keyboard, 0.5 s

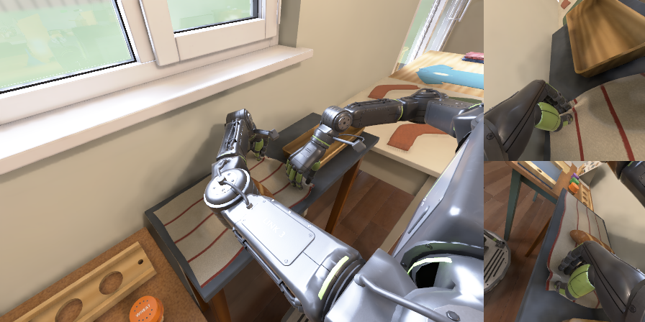R 172 517 493, 0 100 0, -87 0 -49, 20, tips 14 23 124, 21 58 125, 4 57 125, -12 56 122, -28 59 109. L 46 517 644, 0 100 0, -51 0 -86, 6, tips 15 -35 125, 21 -55 126, 4 -57 126, -12 -58 122, -28 -60 109. Base. Camera 532, -3 64 77, 100 4 0

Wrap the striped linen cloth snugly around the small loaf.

R> a5 f1 s2 x10 index 0 -8 -1 middle 0 -8 0 ring 0 -6 -1 little 1 -8 0 L> a3 r1 s4 x6 thumb 0 -4 -1 index 0 4 -1 middle 0 8 -1 ring 0 9 0 little 0 9 0
